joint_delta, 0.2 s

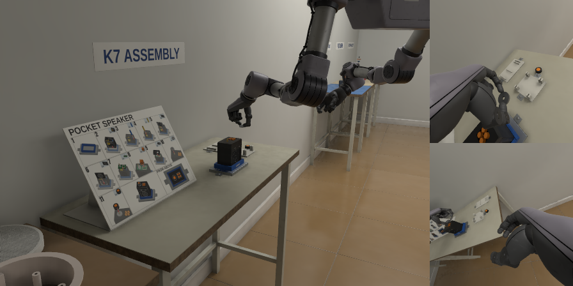R joints 25 0 68 53 -96 7, 475 -77 193, -66 63 -41, 75 48 -46, 43, tips 15 18 124, 23 76 126, 5 76 125, -11 40 66, -27 37 59. L joints -20 16 110 -2 -56 37, 378 373 149, 3 -7 -100, -91 -41 0, 12, tips 15 -27 108, 22 -63 110, 5 -44 63, -12 -43 56, -28 -40 51. Torso joints 654. Base. Camera -999 869 491, 93 -26 -27, -27 -96 0

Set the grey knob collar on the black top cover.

R500500500500500500501t500500500i500500500m500500500r500500500l500500500 L412590533487520676488t501492497i500507496m500500500r500500500l500500500 B500500500
